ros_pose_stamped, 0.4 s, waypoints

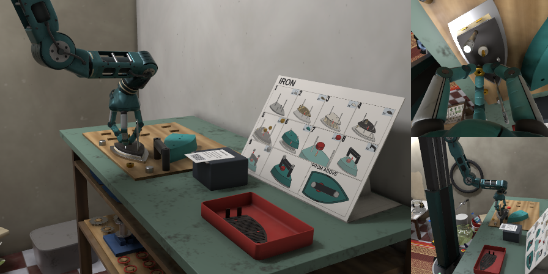R 367 182 62, 0 0 -100, 76 -65 0, 16, tips 0 -16 151, 14 8 151, -14 8 151. Base. Camera 238 -1181 440, 26 93 -26, 96 -27 1
pose: {position: {x: 0.3673, y: 0.1817, z: 0.0621}, orientation: {x: -0.907, y: -0.421, z: 0.002, w: 0.000}}
gripper: {position: 0.0160}
thumb: {thumb_x: 0.0000, thumb_y: -0.0163, thumb_z: 0.1513}
index: {index_x: 0.0140, index_y: 0.0081, index_z: 0.1515}
middle: {middle_x: -0.0142, middle_y: 0.0082, middle_z: 0.1515}
base: {forward: 0.0000, left: 0.0000, turn_left: 0.000}

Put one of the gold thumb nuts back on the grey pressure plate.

pose: {position: {x: 0.3671, y: 0.1818, z: 0.0522}, orientation: {x: -0.907, y: -0.421, z: 0.001, w: 0.000}}
gripper: {position: 0.0012}
thumb: {thumb_x: 0.0000, thumb_y: -0.0031, thumb_z: 0.1445}
index: {index_x: -0.0036, index_y: -0.0024, index_z: 0.1405}
middle: {middle_x: 0.0034, middle_y: -0.0023, middle_z: 0.1406}
